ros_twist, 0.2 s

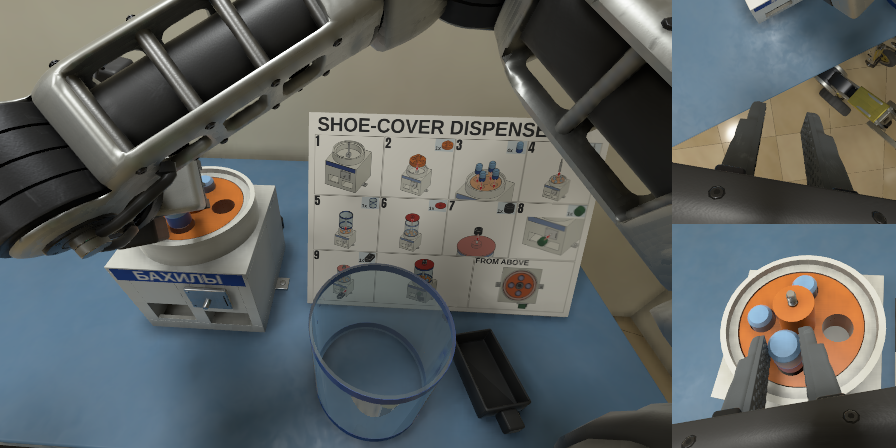R 445 59 231, 76 -5 -64, -6 -100 0, 25. L 340 217 332, 8 -15 -98, -89 -46 0, 30. Base. Head -20 44. Camera 117 -28 457, 67 -25 -70, -34 -94 0

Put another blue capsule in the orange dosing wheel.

right_twist: {linear: {x: -0.001, y: 0.001, z: -0.049}, angular: {x: -0.02, y: 0.01, z: 0.00}}
right_gripper: {position: 0.000}
left_twist: {linear: {x: 0.000, y: 0.000, z: 0.000}, angular: {x: 0.00, y: 0.00, z: 0.00}}
left_gripper: {position: 0.030}
cmd_vel: {linear: {x: 0.000, y: 0.000}, angular: {z: 0.00}}
head: {pan: 0.00, tilt: 0.00}
